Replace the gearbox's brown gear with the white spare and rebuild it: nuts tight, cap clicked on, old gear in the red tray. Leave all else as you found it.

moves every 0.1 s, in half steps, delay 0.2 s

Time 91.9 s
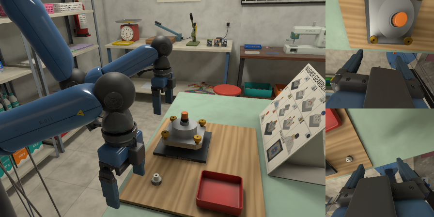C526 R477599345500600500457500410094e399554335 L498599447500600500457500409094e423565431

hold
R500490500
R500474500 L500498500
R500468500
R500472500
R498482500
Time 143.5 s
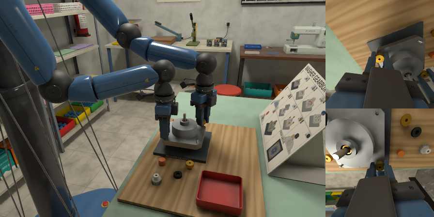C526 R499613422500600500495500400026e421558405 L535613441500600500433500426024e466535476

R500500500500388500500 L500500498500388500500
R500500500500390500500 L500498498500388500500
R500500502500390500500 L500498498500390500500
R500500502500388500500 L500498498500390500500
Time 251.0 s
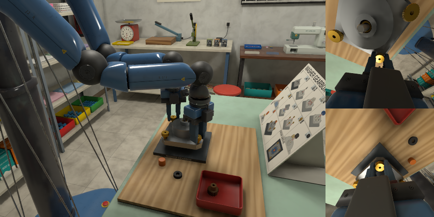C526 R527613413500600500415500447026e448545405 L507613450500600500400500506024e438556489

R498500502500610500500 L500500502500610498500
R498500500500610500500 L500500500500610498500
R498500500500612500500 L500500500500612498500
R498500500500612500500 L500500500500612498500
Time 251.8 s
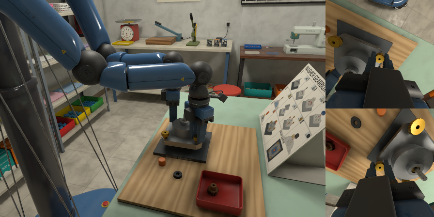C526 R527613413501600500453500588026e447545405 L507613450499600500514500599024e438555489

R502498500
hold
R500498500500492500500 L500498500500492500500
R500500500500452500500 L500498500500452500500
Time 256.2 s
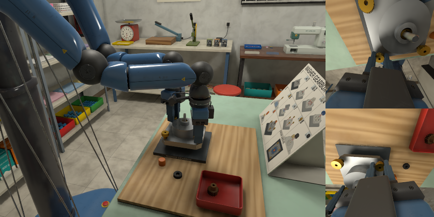C526 R527613413500600500484500401026e448544405 L507613450500600500429500429024e438556489

R498500502500610500500 L500500500500610500500
R498500502500612500500 L500500500500610500500
R498500502500612500500 L500500500500612500500
R498500502500610500500 L500500500500612500500
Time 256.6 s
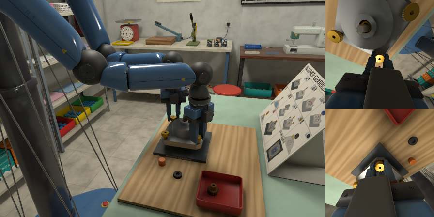C526 R527613413500600500415500447026e448544405 L507613450500600500400500507024e438556489

R498500502500610500500 L500500500500610500500
R498500502500612500500 L500500500500610500500
R498500502500612500500 L500500500500612500500
R498500502500610500500 L500500500500612500500
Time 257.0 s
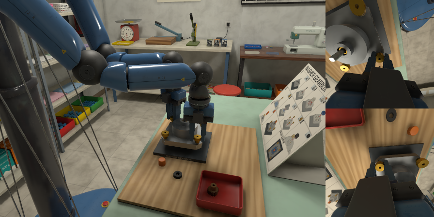C526 R527613413500600500405500530026e448545405 L507613450500600500440500580024e438556489

R500500502500602500510 L500500500500602500510
R500500502500564500506 L500500500500564500508
hold
R500500502500502500500
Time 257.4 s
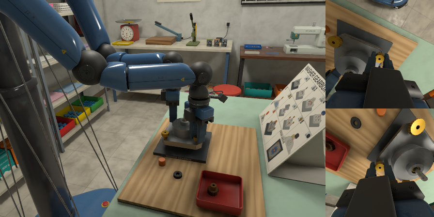C526 R527613413500600500453500588026e448545405 L507613450500600500514500599024e438556489

hold
R500498500
hold
hold
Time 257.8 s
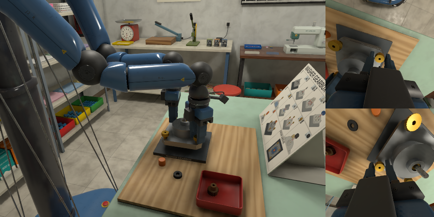C526 R527613413500600500457500590032e448545405 L508613450500600500518500598032e438556489

hold
hold
R500500500500452500500 L500500500500454500500
R500500500500406500500 L500500500500406500500
R500500500500390500500 L500498500500390500500
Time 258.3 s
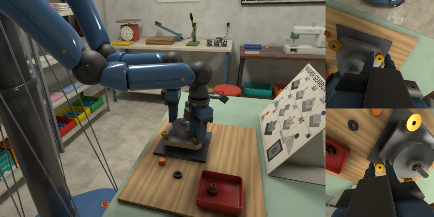C526 R527613413500600500452500588032e448545405 L507613450500600500512500599032e438556489

R500500500500390500500 L500498500500388500500
R498500500500388500500 L500500500500388500500
R498498500500388500500 L500500500500390500500
R500498500500390500500 L500498500500390500500
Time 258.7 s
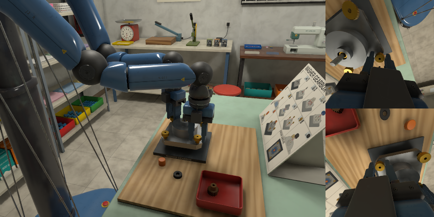C526 R527613413500600500403500523032e448545405 L508613450500600500434500575032e438556489

R500500500500390500500 L500498500500388500500
R500500500500390500500 L498500500500388500500
R500500500500388500500 L498500500500388500500
R500498500500388500500 L500500500500390500500
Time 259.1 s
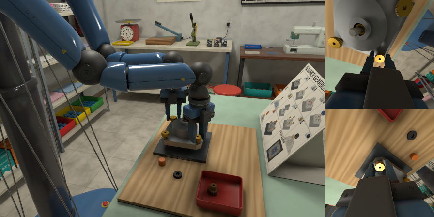C526 R527613413500600500419500441032e448545405 L508613450500600500400500499032e438555489

R498498500500388500500 L500500500500390500500
R498500500500390500500 L500500500500388500500
R500500500500390500500 L500500500500388500500
R500500500500388500500 L500498500498388500500
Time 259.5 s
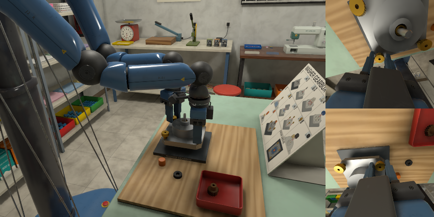C526 R527613413500600500491500400032e448545405 L508613450500600500435500424032e438556489

R500500500500388500500 L498498502498390500500
R500500500498388500500 L498500502500390500500
R500498500498390500500 L500500500500390500500
R498498500500390500500 L500500498500388500500
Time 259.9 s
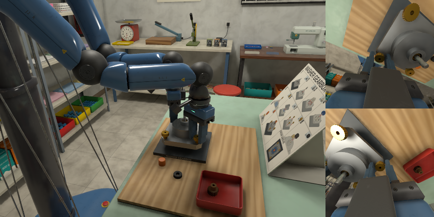C526 R527613413500600500570500428032e448544405 L507613450500600500514500401032e438556489

R498500500500388500500 L500500500500388500500
R500500500500388500500 L500498500500388500500
R500500500500398500468 L500498500500398500468
R500500500500438500500 L500500500500438500500
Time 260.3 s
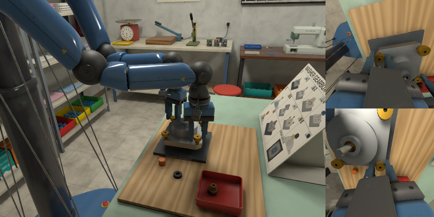C526 R527613413500600500600500506032e448545405 L508613450500600500584500446032e438556489

R500500500500478500500 L498500500500478500500
hold
hold
hold
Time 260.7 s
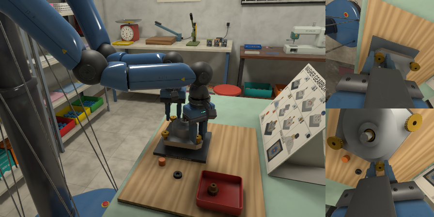C526 R527613413500600500590500544026e448544405 L507613450500600500599500483030e438555489

R500498500500508500500 L500500500500508500500
R498498500500548500500 L500500500500548500500
R498498500500590500500 L500500500500590500500
R498498500500608500500 L500500500500608500500
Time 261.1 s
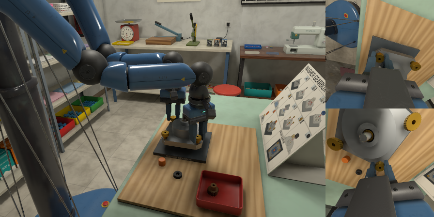C526 R527613413500600500593500537026e448544405 L507613450500600500597500475024e438555489

R498498500500612500500 L500500500500612500500
R498498500500612500500 L500500500500610500500
R498498500500612500500 L500500500500610500500
R498498500500610500500 L500500500500612500500
